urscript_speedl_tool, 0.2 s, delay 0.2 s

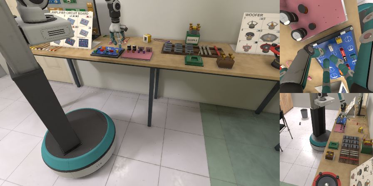R -177 377 1093, -1 100 0, -100 -1 3, 17, tips 0 -16 145, 112 -36 130, 10 14 145, -10 14 145, -112 -36 130. Base. Camera 1239, 0 63 78, 100 1 0

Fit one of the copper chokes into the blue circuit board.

speedl(in_tool([0.021, -0.105, 0.069, -0.01, -0.02, -0.16]), a=5)
rq_move(223)
set_thumb([0.000, 0.000, 0.000])
set_index([0.000, 0.000, 0.000])
set_middle([0.000, 0.000, 0.000])
set_ring([0.000, 0.000, 0.000])
set_little([0.000, 0.000, 0.000])
set_base([0.000, 0.000, 0.00])
